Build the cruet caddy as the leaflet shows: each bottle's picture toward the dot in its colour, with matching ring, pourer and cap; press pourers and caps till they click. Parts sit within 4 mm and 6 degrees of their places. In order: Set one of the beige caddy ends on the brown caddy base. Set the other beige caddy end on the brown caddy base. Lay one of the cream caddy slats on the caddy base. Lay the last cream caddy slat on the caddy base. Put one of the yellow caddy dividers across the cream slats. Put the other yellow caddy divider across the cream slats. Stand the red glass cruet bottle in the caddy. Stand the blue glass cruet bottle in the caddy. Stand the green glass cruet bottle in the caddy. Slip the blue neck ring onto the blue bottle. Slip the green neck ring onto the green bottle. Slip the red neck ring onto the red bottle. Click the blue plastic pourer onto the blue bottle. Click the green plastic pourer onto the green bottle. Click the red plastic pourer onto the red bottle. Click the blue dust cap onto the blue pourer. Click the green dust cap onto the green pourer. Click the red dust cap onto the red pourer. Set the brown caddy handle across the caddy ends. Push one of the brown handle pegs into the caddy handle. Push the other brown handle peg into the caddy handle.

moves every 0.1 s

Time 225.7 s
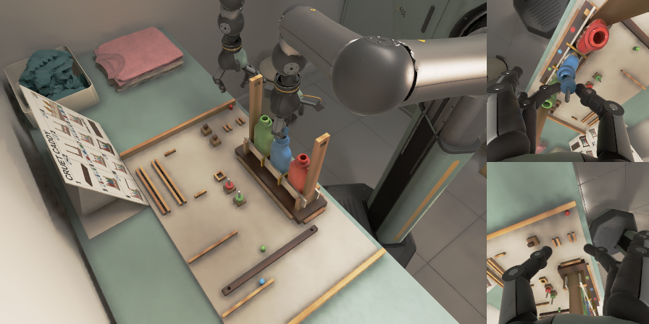C554 R491702475499600500594501534051t500465645i523600632m500534647r477602629e531595527 L526679405504600506458507409018t500520644i523424645m500483646r477424646e543578336

hold
hold
L501500500
hold
hold
L501499500
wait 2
L501500502
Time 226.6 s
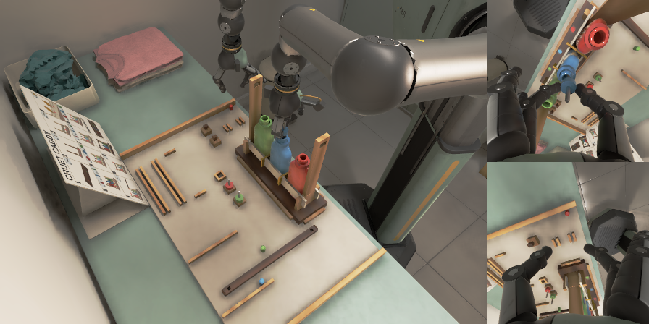C554 R491702475499600500594501534051t500465645i523600632m500534647r477602629e531595527 L526679405504600506458507409019t500520645i523423645m500483646r477424646e543578336

L501501503500499499500
L501502504499499498500
L501502503
L501502502
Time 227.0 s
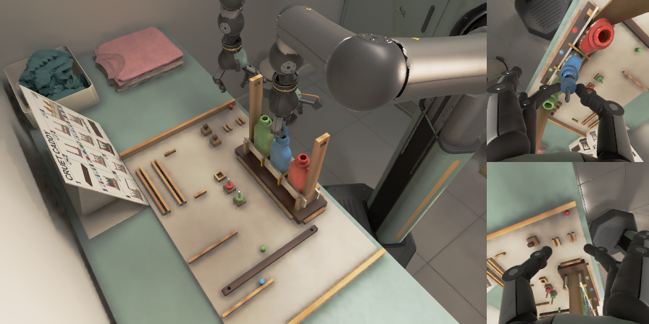C554 R491702475499600500594501534051t500465645i523600632m500533647r477602629e531595527 L526680406506600505459507409019t500520645i523423645m500483646r477424646e542579338

L501503501
L501504500
L502504499
L502504499
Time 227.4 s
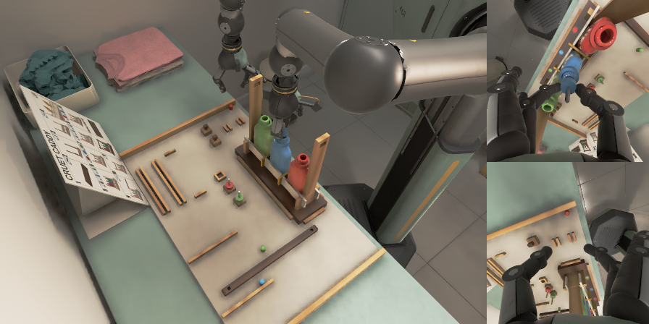C554 R491702475499600500594501534051t500465645i523600632m500534647r477602629e531595527 L526682406506600505459507409019t500520645i523423645m500483646r477424646e541580339

L501505500
L501505500
L501504500
L501504500
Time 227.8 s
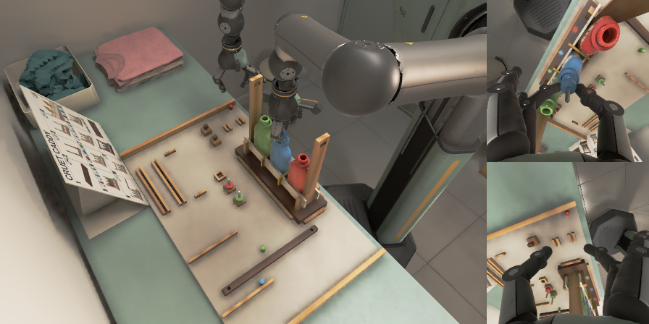C554 R491702475499600500594501534051t500465645i523600632m500534647r477602629e531595527 L526684406506600505459507409018t500520645i523423645m500484646r477424646e541582339

L501504500
L502505500t500488495i500499500m500519492r500499500
L501507500t500485494m500522490
Lt500483493m500525489
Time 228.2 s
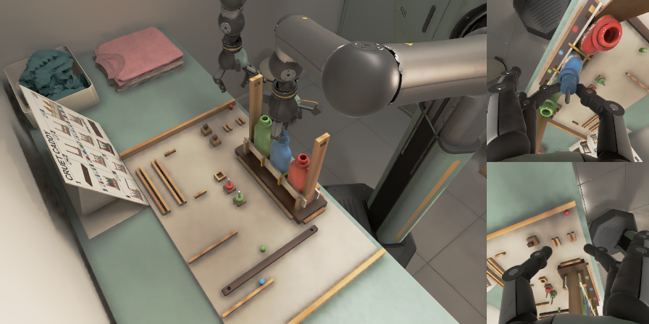C554 R491702475499600500594501534051t500465645i523600632m500533647r477602629e531595527 L526685407505600505459507409018t500519644i523422645m500484646r477423645e540582339

Lt500481492m500527487
Lt500480492m500530485
Lt500479491m500532484
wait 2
L502502499t500488496m500519493
L502499499t500499500m500502500
Lt500501500m500499500
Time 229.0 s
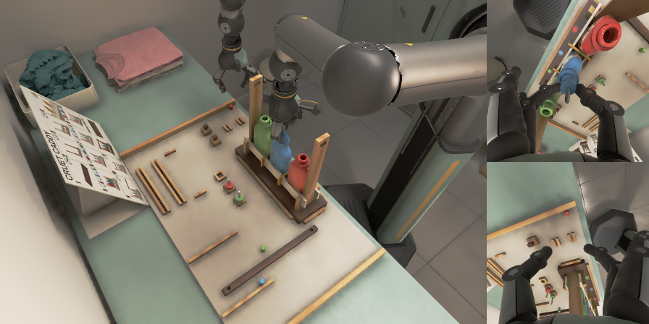C554 R491702475499600500594501534051t500465645i523600632m500534647r477602629e531595527 L526685406506600505459507409019t500520644i523422645m500483646r477423645e540582339

L501500500
Lt500501499
L502499500t500501500m500500499
L502495500t500504500m500496500
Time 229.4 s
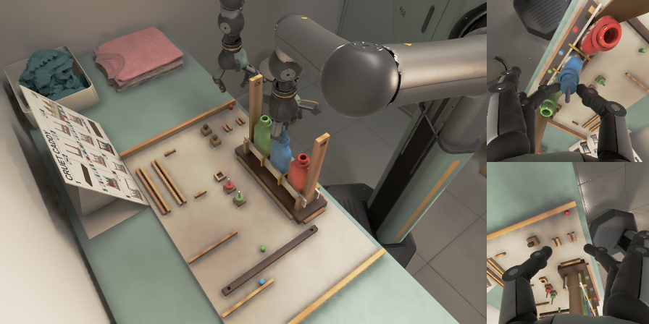C554 R491702475499600500594501534051t500465645i523600632m500534647r477602629e531595527 L526685406506600505459507409022t500522644i523422645m500482646r477423645e540582339

L501489499t500507500i500488493m500492500r500488493
L500480499t500507501i500483490m500493501r500482489
L500472499500499500500t500503501i500482489m500497501r500481488e506483498
L498468497500498500500t500504501i500487491m500496501r500486490e508480497
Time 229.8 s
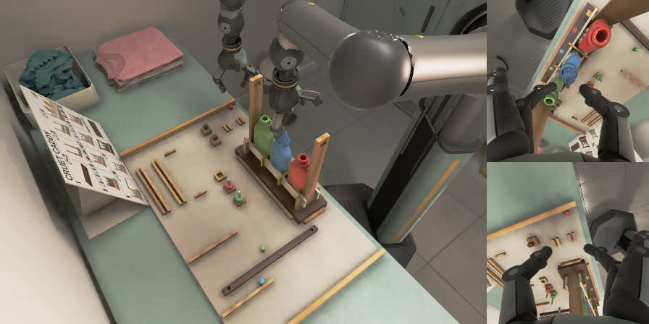C554 R491702475499600500594501534051t500465645i523600632m500534647r477602629e531595527 L525675406506600506460507409035t500528645i523405635m500475647r477405635e542577338

L494469494500496501500t500504500i500492493m500496500r500491493
L487481487499491503500t500503500i500495495m500496500e508487494
L480496481498486505500i500497497r500497498e507488496
L473515477499481507500i500498498r500498499e503501494
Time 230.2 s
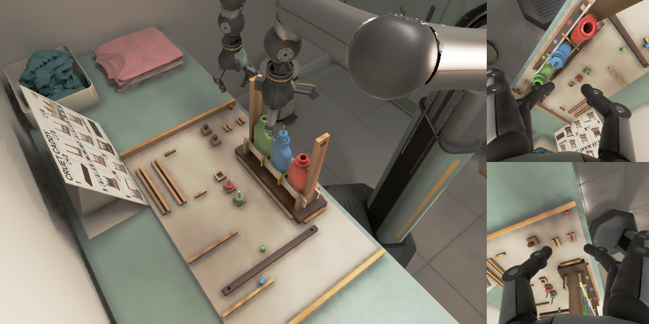C554 R491702475499600500594501534051t500465645i523600632m500534647r477602629e531595527 L518669400499600504475504403042t500531645i523402633m500471647r477397629e546571335

L470532475500477508500e498518490
L470543475501475509500e495535487
L473548477501476509500i500495496e495541487
L477552479502477509500e495538493
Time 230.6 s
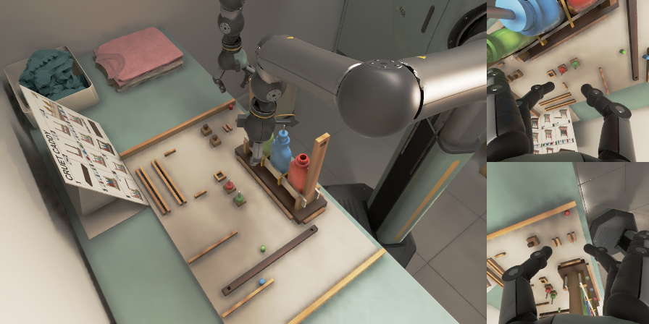C554 R491702475499600500594501534051t500465645i523600632m500534647r477602629e531595527 L504689389487599502511504401042t500531645i523401633m500471647r477398630e545583330

L480553483503479509500i500494494
L485552487503483508500i500497497
L491548492502488506500i500497497
L496540496501494504500
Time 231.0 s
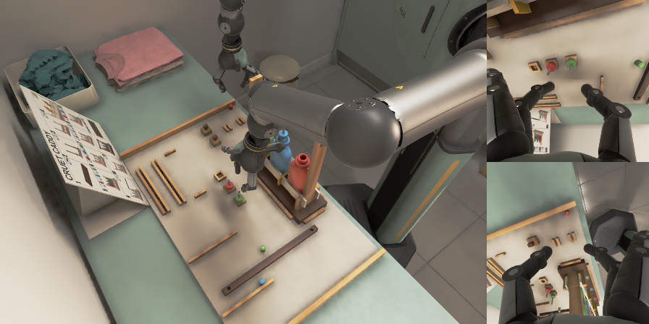C554 R491702475499600500594501534051t500465645i523600632m500534647r477602629e531595527 L498711383477597501534508406042t500531645i523400631m500471647r477398630e544598329

L500531500e496520505
L501520501e497512505
L501510501e498507504
L502504501
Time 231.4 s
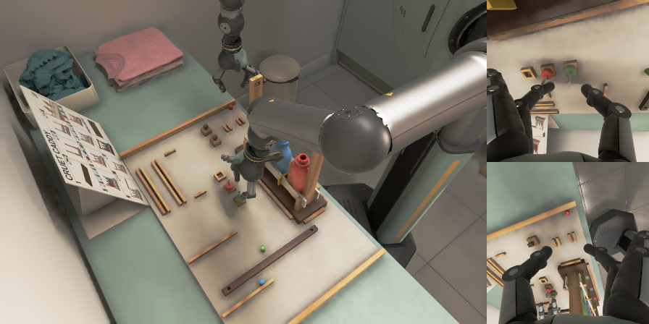C554 R491702475499600500594501534051t500465645i523600632m500534647r477602629e531595527 L498719383476597500534509406042t500531645i523399631m500471647r477398630e543604330

hold
hold
hold
L501503500t500498500i500498498m500502500
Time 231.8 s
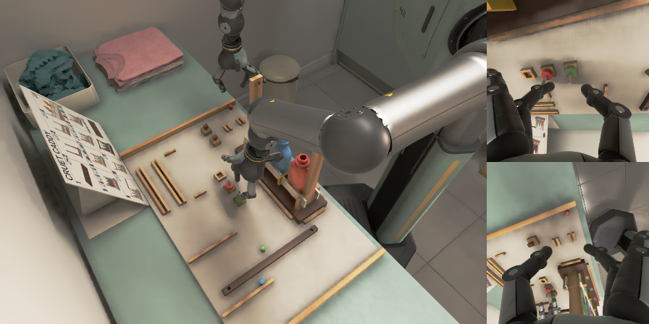C554 R491702475499600500594501534051t500465645i523600632m500534647r477602629e531595527 L498719384476597501534509406042t500531645i523399631m500471647r477398630e543604330

L500509499500499500500t500499500m500501500
L500516498t500494499i500499499m500510498r500501500
L500521499t500499500i500498498m500501500r500499499
L499522499t500498500m500503500r500499499
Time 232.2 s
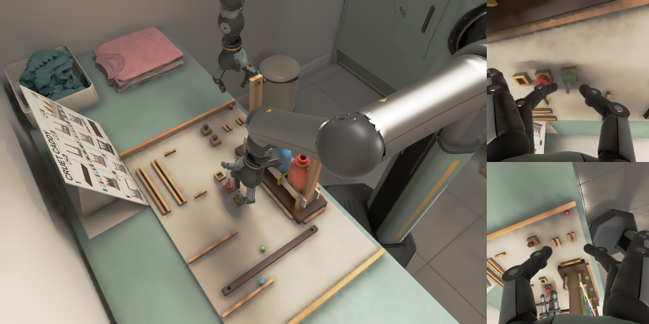C554 R491702475499600500594501534051t500465645i523600632m500533647r477602629e531595527 L497727383476597500535509407034t500528645i523401632m500476646r477400632e542608332

L500519499t500491498i500499499m500512497r500500499
L501513500t500499500i500497497m500501500r500498498
L501506500t500497501m500501501
Lt500496501i500496496m500501502
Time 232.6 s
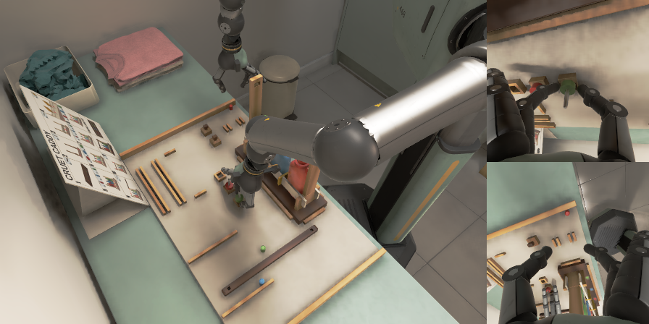C554 R491702475499600500594501534051t500465645i523600632m500534647r477602629e531595527 L497732383476597500535509407028t500525644i523401633m500479646r477401633e542613333

Lt500492501m500507501
Lt500490500m500505500
Lt500498500m500503499
Lt500491496i500498498m500517493r500499499
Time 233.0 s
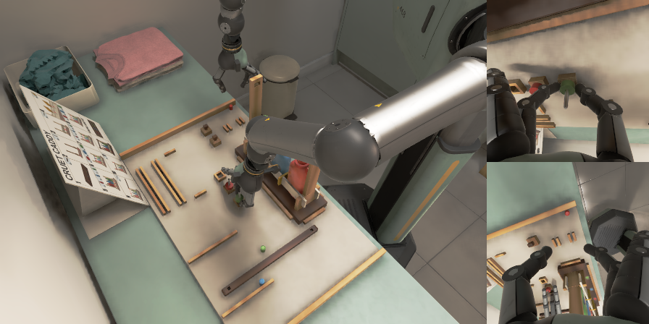C554 R491702475499600500594501534051t500465645i523600632m500534647r477602629e531595527 L497732382476597500535509407021t500520646i523402633m500481647r477401632e542613333

Lt500483492i500501500m500530485r500502501
Lt500478489i500503503m500534481r500505504
Li500504503m500533482r500505504
L501495500t500478490i500504503m500534482r500504503
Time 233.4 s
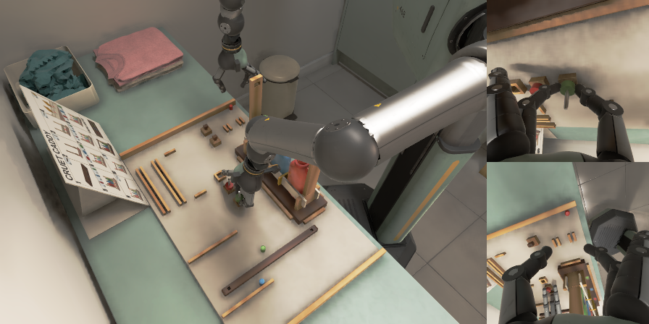C554 R491702475499600500594501534051t500465645i523600632m500534647r477602629e531595527 L497732383476597500534509407018t500518644i523407637m500483646r477408638e542613333

L501490500i500504503r500503502e499493500
L501485500i500504503e499489499
L501482499e500488497
L501483499r500502501
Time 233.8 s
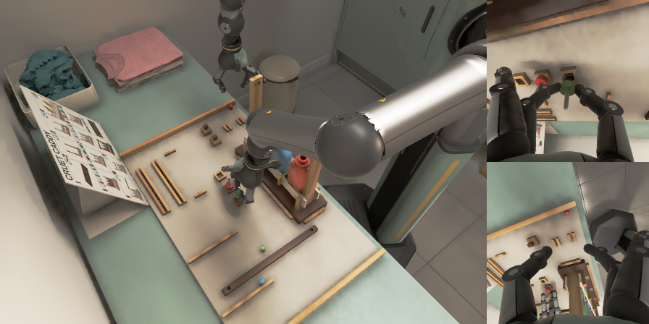C554 R491702475499600500594501534051t500465645i523600632m500534647r477602629e531595527 L497725383476597500534509407018t500518644i523411640m500483646r477410640e542609332

L501488499r500503502
L501494500
Lr500503502
Lr500501501
L501499500
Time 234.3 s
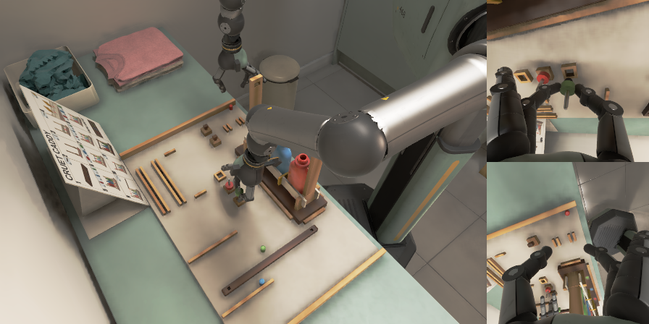C554 R491702475499600500594501534051t500465645i523600632m500534647r477602629e531595527 L497723383476597500534509407018t500518644i523411640m500483646r477413642e542607331

L501498500
L501493500r500498499
L501485500500501501500
L501475499
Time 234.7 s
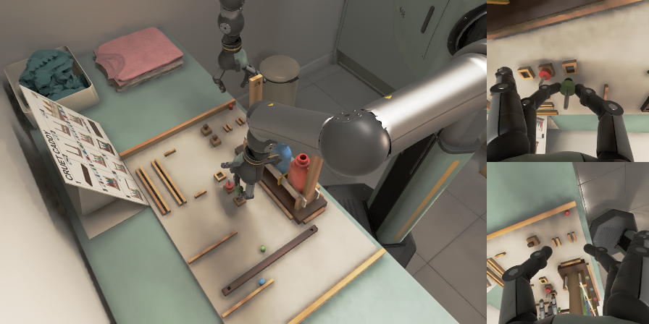C554 R491702475499600500594501534051t500465645i523600632m500534647r477602629e531595527 L497719383475597501534509406018t500518644i523411640m500483646r477412641e543605330

L501465499500502500500
L501456498500502499500e504473494
L501451499499502499500e505468495
L501449499499503500500e507470494
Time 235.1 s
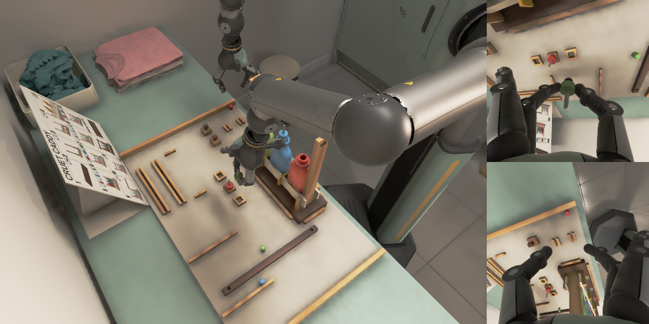C554 R491702475499600500594501534051t500465645i523600632m500533647r477602629e531595527 L497702382476597501531509405018t500518644i523411640m500483646r477412641e545594327

L503450500499503500500e508471495
L508452504500503500500
L515457509500504499500
L525464516499505499500
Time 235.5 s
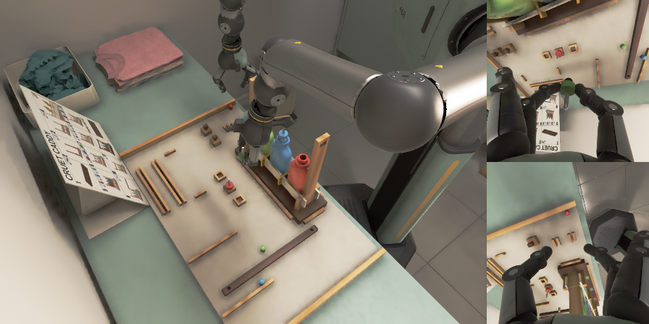C554 R491702475499600500594501534051t500465645i523600632m500534647r477602629e531595527 L501680385476597503525509404018t500518644i523411640m500483646r477412641e549582324

L534470523499506499500
L539475528499507500500e499481509
L541478531500507500500e497479515
L538482535500509499500e492484522
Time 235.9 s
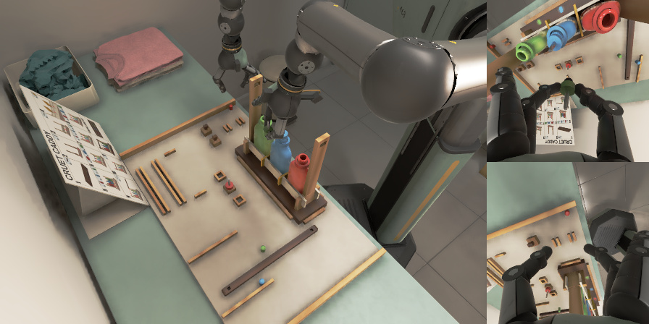C554 R491702475499600500594501534051t500465645i523600632m500534647r477602629e531595527 L516670396476597505516509402018t500518644i523411640m500483646r477412641e550573328

L533487538499511499500e488487526
L521493539499514499500
L509497538500518499500
L494501531500522500500
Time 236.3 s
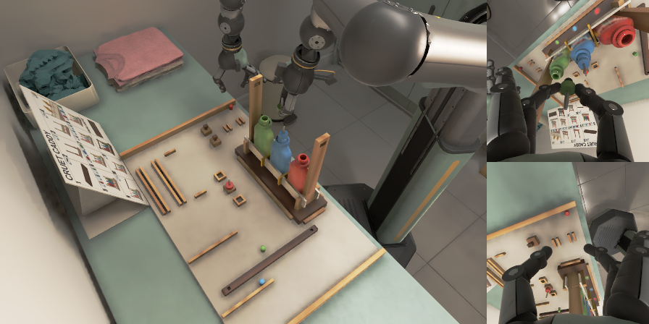C554 R491702475499600500594501534051t500465645i523600632m500534647r477602629e531595527 L525667415479597510490508401018t500518644i523411640m500483646r477412641e544569340

L483504523500524500500
L479510515500522500500
L480516508501517501500
L486520504501511501500e495513501
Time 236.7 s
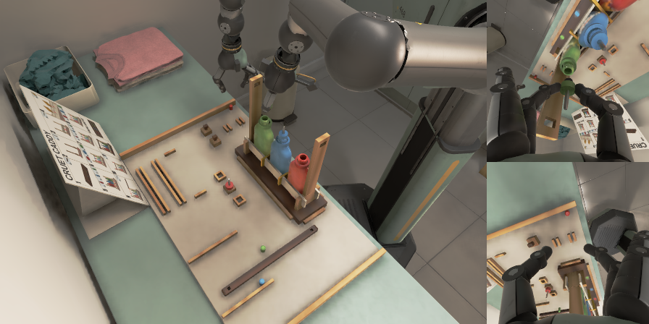C554 R491702475499600500594501534051t500465645i523600632m500534647r477602629e531595527 L516672421482597516461508408018t500518644i523411640m500483646r477412641e541574343

L493519501500506501500
L499514501500503501500
L501508500
L502503500
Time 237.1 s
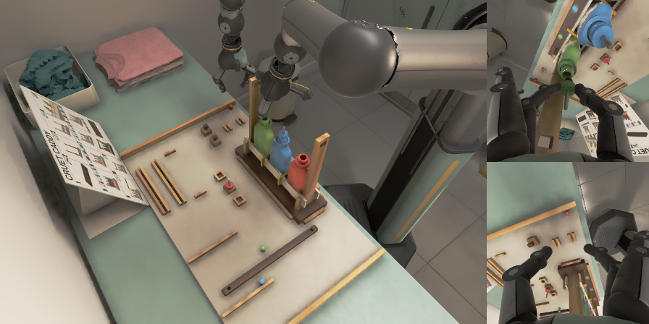C554 R491702475499600500594501534051t500465645i523600632m500533647r477602629e531595527 L515678421482597516457507410018t500518644i523411640m500483646r477412641e540578344

hold
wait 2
L501500500
L502501501
L502502502501500499500
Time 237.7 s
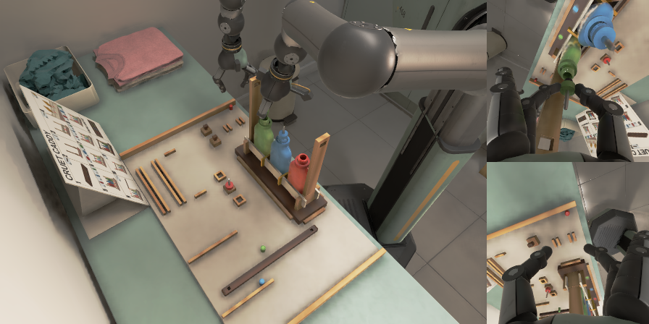C554 R491702475499600500594501534051t500465645i523600632m500534647r477602629e531595527 L515678422482597516458507410018t500518644i523411640m500483646r477412641e539578344

L502503502
L501503501
L501504500
L502504500
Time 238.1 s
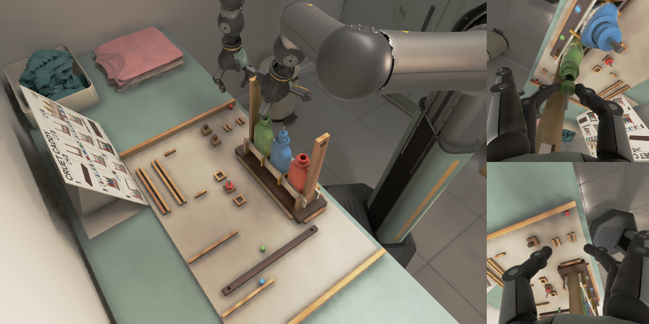C554 R491702475499600500594501534051t500465645i523600632m500533647r477602629e531595527 L515680422483597517458508410018t500518644i523411640m500483646r477412641e539580344

L502504500
L501505499
L501505499
L501504500
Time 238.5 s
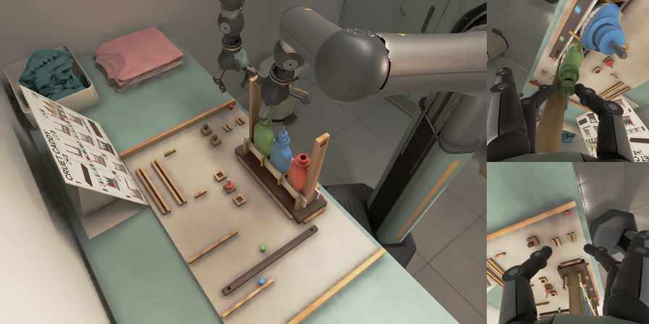C554 R491702475499600500594501534051t500465645i523600632m500534647r477602629e531595527 L515683422483597517458508410018t500518644i523411640m500483646r477412641e538581345

L501504500
L502504500
L502504500
L501505500
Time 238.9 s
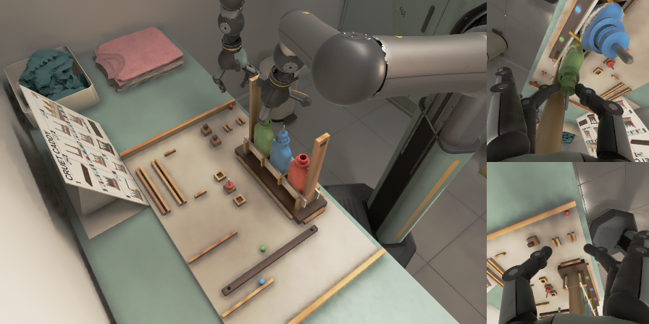C554 R491702475499600500594501534051t500465645i523600632m500533647r477602629e531595527 L515684422482597517458508410018t500518644i523411640m500483646r477412641e538583345

L501506500
L502507500
hold
hold
hold
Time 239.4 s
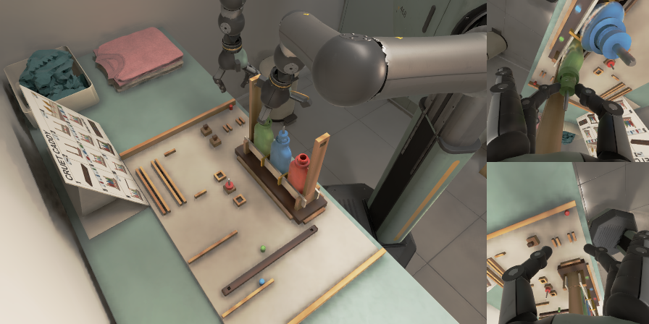C554 R491702475499600500594501534051t500465645i523600632m500534647r477602629e531595527 L515685423482597517458508410018t500518644i523411640m500483646r477412641e538583345

L501502499t500489496m500519493
L501500499t500501500m500501500r500499500
L501500500m500499500
L502500500
